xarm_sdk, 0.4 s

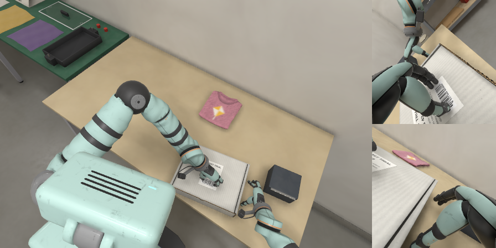R 485 -222 842, 14 37 -92, 97 15 21, 81, tips 13 -10 103, 18 88 105, 3 89 105. L 423 -70 882, 4 -1 -100, -20 98 -1, 40, tips 13 -13 105, 18 -66 105, 3 -65 105. Base. Camera 104 -119 1745, 48 27 -84, 56 -82 5
right.set_servo_cartesian([485.5, -222.4, 841.9, 167.3, -19.6, 103.2])
right.set_gripper_position(850)
right.move_thumb(13.0, -10.3, 103.3)
right.move_index(17.7, 87.6, 104.7)
right.move_middle(3.1, 89.1, 105.3)
left.set_servo_cartesian([423.3, -70.2, 881.7, -179.2, 2.1, -168.4])
left.set_gripper_position(424)
left.move_thumb(13.2, -12.6, 104.6)
left.move_index(17.9, -65.5, 105.3)
left.move_middle(3.1, -65.4, 105.2)
base.move(0.0, 0.0, 0.0)

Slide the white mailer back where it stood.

right.set_servo_cartesian([485.4, -219.6, 839.7, 167.3, -19.6, 103.2])
right.move_thumb(12.8, -10.7, 103.2)
right.move_index(17.7, 89.4, 104.6)
right.move_middle(3.2, 89.3, 105.2)
left.set_servo_cartesian([418.5, -71.4, 871.7, -179.3, 2.1, -168.4])
left.set_gripper_position(421)
left.move_thumb(13.4, -12.8, 104.6)
left.move_index(17.9, -65.4, 105.3)
left.move_middle(3.1, -65.5, 105.2)
